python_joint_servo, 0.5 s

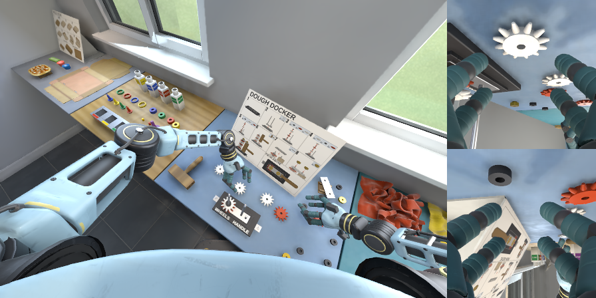R joints 23 92 -89 115 66 13 -103, 311 -317 61, 53 47 -71, -66 75 0, 32, tips 19 -25 131, 19 24 131, -19 24 131, -19 -24 131. L joints 69 3 -113 54 -54 63 -17, 393 -51 54, -45 -35 -82, 61 -79 0, 57, tips 18 37 131, 19 -37 131, -19 -37 131, -19 37 131. Torso joints 815. Base. Camera 125 2 704, 56 4 -83, 6 -100 0
right.servo_j([0.393, 1.603, -1.555, 2.005, 1.149, 0.222, -1.804])
right.gripper.move(0.032)
right.move_thumb(0.019, -0.025, 0.131)
right.move_index(0.019, 0.024, 0.131)
right.move_middle(-0.019, 0.024, 0.131)
right.move_ring(-0.019, -0.024, 0.131)
left.servo_j([1.209, 0.060, -1.975, 0.944, -0.941, 1.092, -0.292])
left.gripper.move(0.057)
left.move_thumb(0.018, 0.037, 0.131)
left.move_index(0.019, -0.037, 0.131)
left.move_middle(-0.019, -0.037, 0.131)
left.move_ring(-0.019, 0.037, 0.131)
torso.move(0.815)
base.move(0.000, 0.000, 0.000)

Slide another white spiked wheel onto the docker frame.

right.servo_j([0.389, 1.618, -1.596, 2.038, 1.813, 0.297, -2.319])
right.move_middle(-0.019, 0.023, 0.131)
left.gripper.move(0.058)
left.move_index(0.019, -0.038, 0.131)
